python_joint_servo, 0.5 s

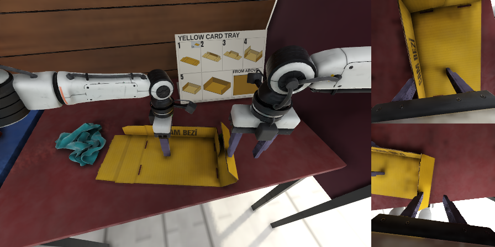R joints 109 44 -109 121 -81 79 -104, 375 -168 110, 0 0 -100, -5 -100 0, 63. L joints 87 20 -101 87 88 -78 -24, 475 65 14, 0 0 -100, -100 3 0, 84. Torso joints 330. Base. Head 0 49. Camera 147 0 497, 66 0 -75, 0 -100 0
right.servo_j([1.907, 0.775, -1.905, 2.116, -1.415, 1.371, -1.810])
right.gripper.move(0.063)
left.servo_j([1.522, 0.352, -1.763, 1.525, 1.540, -1.360, -0.424])
left.gripper.move(0.084)
torso.move(0.330)
base.move(0.000, 0.000, 0.000)
head.move(-0.001, 0.850)

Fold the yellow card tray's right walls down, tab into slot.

right.servo_j([1.870, 0.630, -1.873, 2.068, -1.415, 1.349, -1.711])
left.servo_j([1.512, 0.358, -1.779, 1.548, 1.504, -1.332, -0.396])
head.move(-0.002, 0.848)
